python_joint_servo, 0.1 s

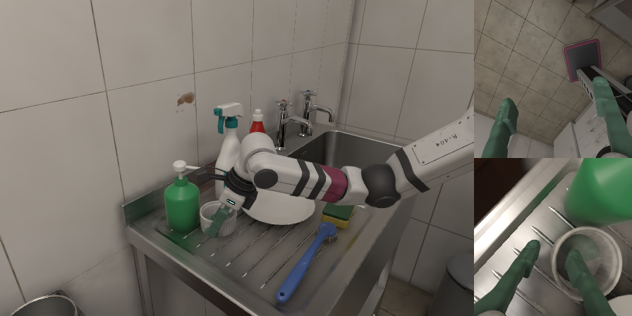R joints 33 25 74 16 -83 20, 577 -400 42, 41 -14 -90, -31 -95 0, 36. L joints 15 135 117 -43 84 -157, 271 288 371, 0 0 -100, 0 -100 0, 100. Torso joints 835. Camera 594 198 499, -10 -89 -44, -99 10 1
right.servo_j([0.572, 0.441, 1.295, 0.279, -1.447, 0.352])
right.gripper.move(0.036)
left.servo_j([0.255, 2.356, 2.039, -0.752, 1.473, -2.742])
left.gripper.move(0.100)
torso.move(0.835)

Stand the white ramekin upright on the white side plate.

right.servo_j([0.578, 0.433, 1.254, 0.271, -1.410, 0.344])
right.gripper.move(0.024)
